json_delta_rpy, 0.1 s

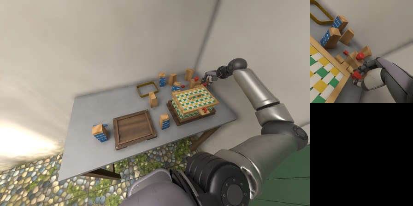R 428 -536 908, 0 2 -100, 98 -19 0, 12, tips 13 27 104, 20 51 105, 5 52 105, -9 35 48. Base. Head -26 51. Camera 118 -36 1336, 56 -27 -78, -43 -90 0

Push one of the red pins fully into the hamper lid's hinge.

{"arm": {"position": {"x": 0.0, "y": 2.3, "z": -0.5}, "rotation": {"roll": 0.8, "pitch": -0.1, "yaw": 0.0}, "grip": 0.00}}
